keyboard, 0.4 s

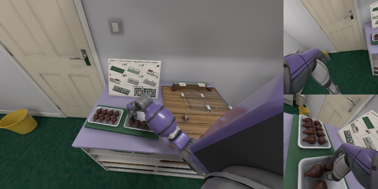R -59 537 381, 5 100 -3, -62 5 78, 20, tips 15 23 125, 15 71 125, 7 45 63, -10 43 56. L -546 179 -119, 0 100 0, 57 0 -82, 96, tips 15 12 123, 21 -106 124, 4 -106 125, -13 -107 122. Base. Head -34 42. Camera 1359, 0 67 74, 100 0 0

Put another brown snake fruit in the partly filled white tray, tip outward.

R> z5 thumb 0 -4 0 index 0 4 0
